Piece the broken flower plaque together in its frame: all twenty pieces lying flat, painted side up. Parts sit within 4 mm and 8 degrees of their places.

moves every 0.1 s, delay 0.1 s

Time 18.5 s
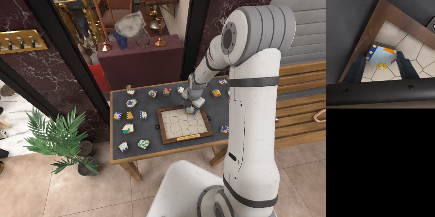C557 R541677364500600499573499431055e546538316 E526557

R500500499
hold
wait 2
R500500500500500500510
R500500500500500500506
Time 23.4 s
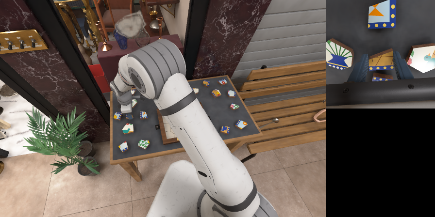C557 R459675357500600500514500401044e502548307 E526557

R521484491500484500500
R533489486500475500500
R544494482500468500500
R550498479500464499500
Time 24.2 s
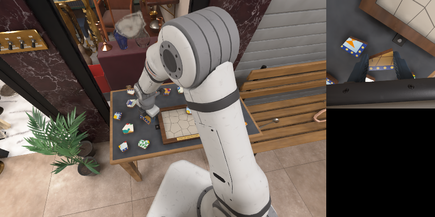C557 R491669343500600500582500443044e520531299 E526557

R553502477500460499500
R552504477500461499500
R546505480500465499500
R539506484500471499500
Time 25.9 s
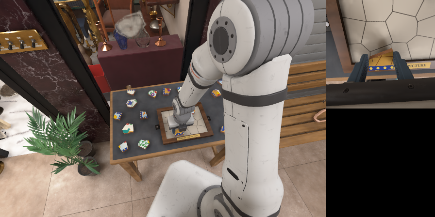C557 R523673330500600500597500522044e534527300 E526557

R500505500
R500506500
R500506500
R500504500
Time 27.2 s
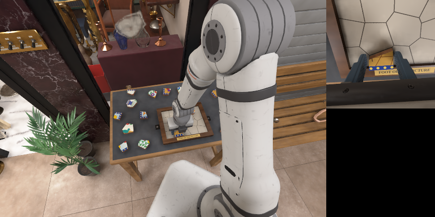C557 R523677330500600500598500522050e533529303 E526557

R500489500
R498485502500501500511
R494486506
R486490515500502500500
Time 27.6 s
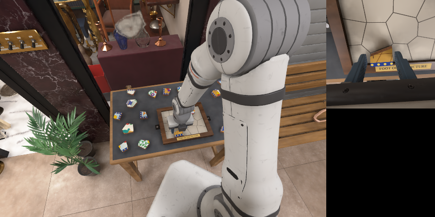C557 R522672331500600500598500521054e534527299 E526557

R475493526500504500500
R466496535500506500500
R461499540500508501500
R459500543500508501500
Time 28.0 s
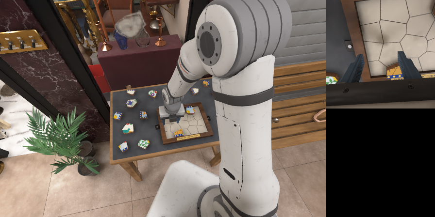C557 R509670345500600500599500513061e528530302 E526557

R458500544500508500500
R458500544500508500500
R458500543500508501500
R459500544501508501500
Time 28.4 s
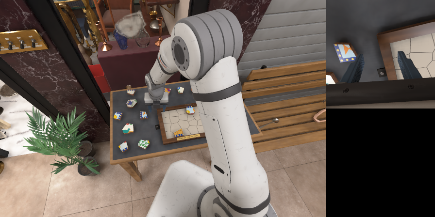C557 R491670363500600499600500501061e519540310 E526557

R459500544501507500500
R458500543500507500500
R458500543500508501500
R459503544501508501500
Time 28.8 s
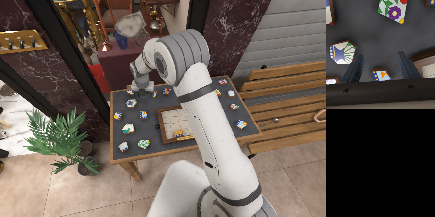C557 R473670381501600499600499490061e511554318 E526557

R459506544501508500500
R461509542501507500500
R465511537501506501500
R475510527501505501500
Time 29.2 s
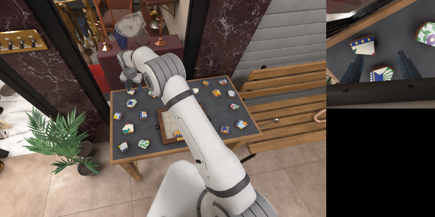C557 R457674398501600499598499480061e502577326 E526557

R485508516
R494504507
R498501502
R500500501
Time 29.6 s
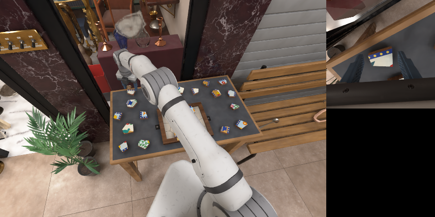C557 R453676402500600500597500478061e500586328 E526557

hold
hold
R500504500
R500508501
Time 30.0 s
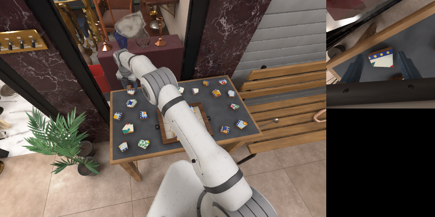C557 R453677402500600500597500478061e500586329 E526557

R500510501
R500509501
R500506500
R500503500500500500482
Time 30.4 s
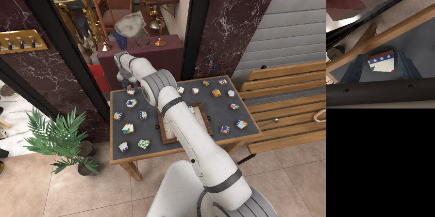C557 R453681403500600500597500478061e500589329 E526557

R500501500
hold
hold
hold
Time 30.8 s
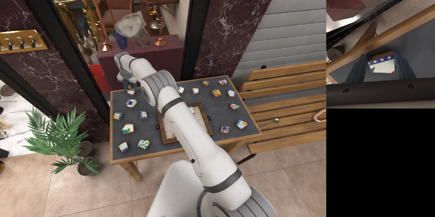C557 R453681403500600500597500478048e500589329 E526557

hold
R500498500500500500494
R500488500
R500477499
R502473496500498500500
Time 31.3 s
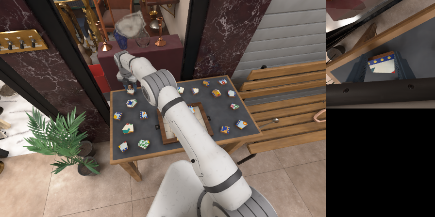C557 R453676403500600500597500478047e500586329 E526557

R506477492500494500500
R515483482500486500500
R524488471500478500500
R531493461500471500500
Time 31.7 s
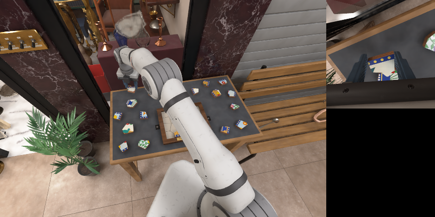C557 R459669395500600500600500497047e504570324 E526557

R535497457499466499500
R537500454499465499500
R537500453499465499500
R537500453500464499500
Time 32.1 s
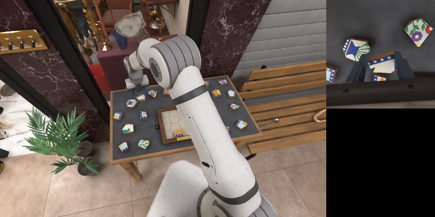C557 R474668377499600500589500545047e511550315 E526557

R537500454500464499500
R538501454499464499500
R538501454499465499500
R537503454500465499500
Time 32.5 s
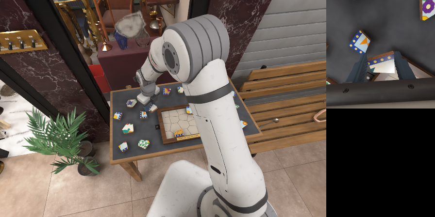C557 R490669358500600500555500584047e519537307 E526557

R535504455500465500500
R532506459499468500500
R527506466499474499500
R518505478500482499500
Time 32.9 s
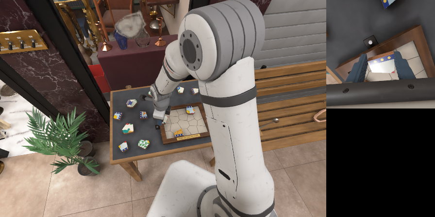C557 R503671341499600500513500599047e525530301 E526557

R510503488500490500500
hold
hold
hold
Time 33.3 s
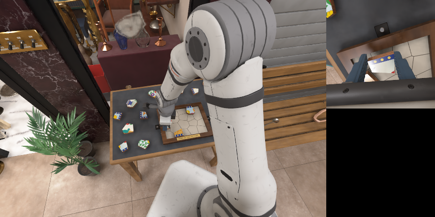C557 R506672338499600500504500600047e526530300 E526557

hold
R500500500
R500502500
R499504500500499499500
R499505501
R499505501
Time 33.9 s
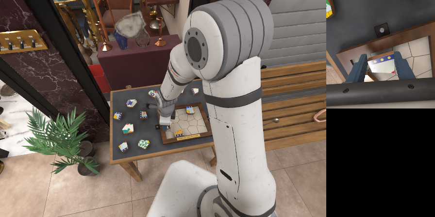C557 R506673338500600500503500600047e525531301 E526557

R500505500
R500506499
R500506499
R500506500
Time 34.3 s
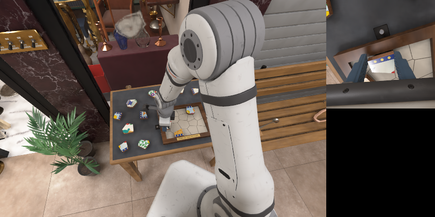C557 R506675338500600500503500600047e524532303 E526557

R501505500
R500503500
R500502500
hold
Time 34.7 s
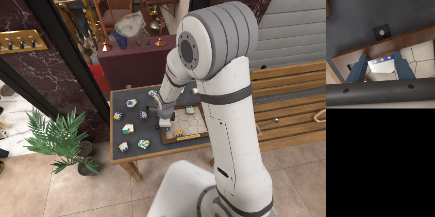C557 R506677338500600500503500600047e523533304 E526557

hold
R500500500
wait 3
R500500500500500500510
R500500500500500500506
hold
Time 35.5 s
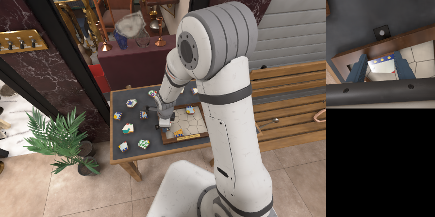C557 R506677338500600499503501600049e523533304 E526557

hold
R500498500
R500491500
R499486501
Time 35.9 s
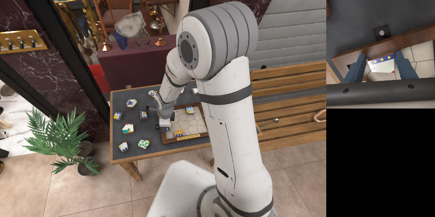C557 R506676338500600500503500600053e524532303 E526557

R495485503
R488488508500498500503
R476492516500497500500
R465497523500496500500
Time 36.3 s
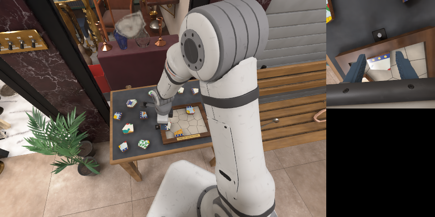C557 R500671342500600500501500600056e523531301 E526557

R458504528500495500500
R456509529500494500500
R460511527500495501500
R467510522501496501500
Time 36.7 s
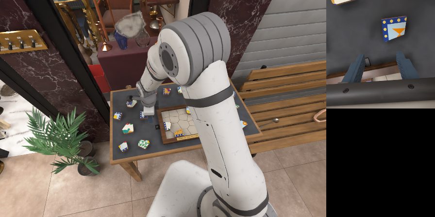C557 R483674353501600499493501600056e514540307 E526557

R479508514
R490505506500499500500
R497503502
hold
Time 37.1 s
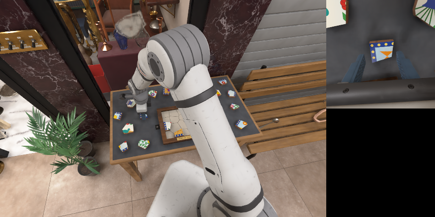C557 R477676357500600499491501600056e510544309 E526557

R500500500
hold
hold
R501504500
R501508501
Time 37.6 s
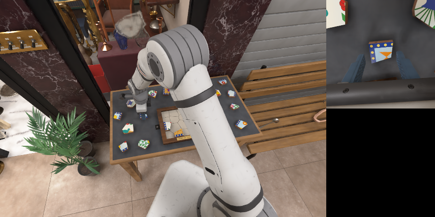C557 R477677357500600500491500600056e510545309 E526557

R500510501
R500509500
R500505500
R500503500500500500482
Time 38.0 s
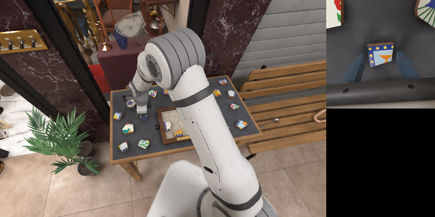C557 R477680357500600499491501600056e509547311 E526557

hold
hold
hold
hold
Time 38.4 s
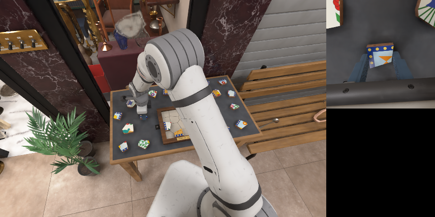C557 R477681357500600499491501600042e509547311 E526557

hold
R500498500501500500494
R500488500
R501478500500500500500
R503474500500502500500
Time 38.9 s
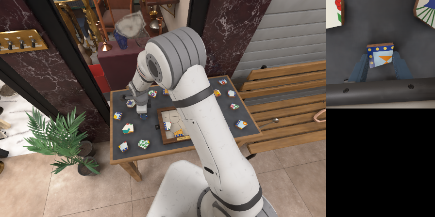C557 R477676357500600500491500600042e510544309 E526557

R506478500500506500500
R512484501500515500500
R520489502499525500500
R527494503499532500500
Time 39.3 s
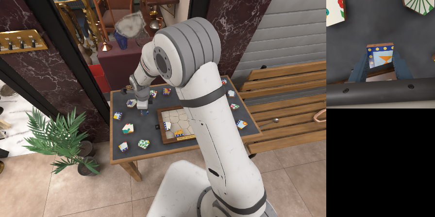C557 R482669358500600500512500599042e515539307 E526557

R530498504500536500500
R531499504500538500500
R532500503500539500500
R532500504500539500500
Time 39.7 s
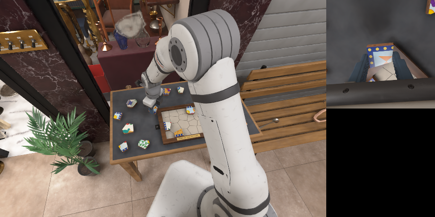C557 R495668359500600500562500578042e522537308 E526557

R532500504500538500500
R532499504500538500500
R532500503500539500500
R532500503500539500500
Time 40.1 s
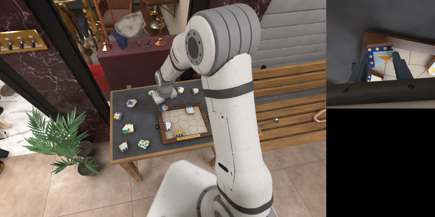C557 R509668361500600500594500533042e529535309 E526557

R532500503500538500500
R532499504500538500500
R532499504500539500500
R532499504500539500500
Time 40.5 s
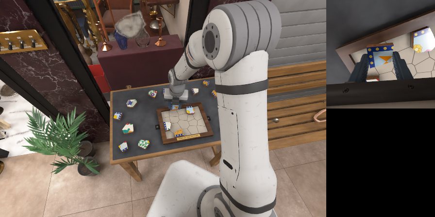C557 R522668363500600500597500477042e536534310 E526557

R531500503500538500500
R531500503500538500500
R532501504500539499500
R532502504500539499500
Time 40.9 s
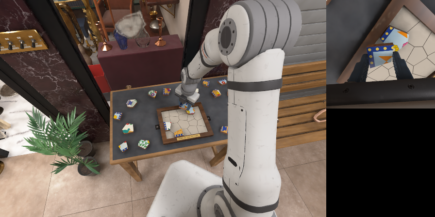C557 R535669364500600500570500429042e543534311 E526557

R531504504500538500500
R528505503501534500500
R523505503501528500500
R515504501500518500500
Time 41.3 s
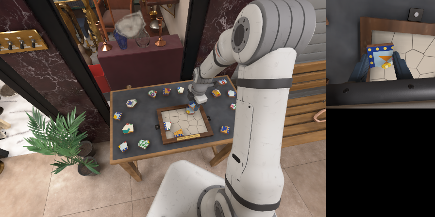C557 R547671366500600500528500404042e550535313 E526557

R508503501500510500500
R503502500
hold
hold
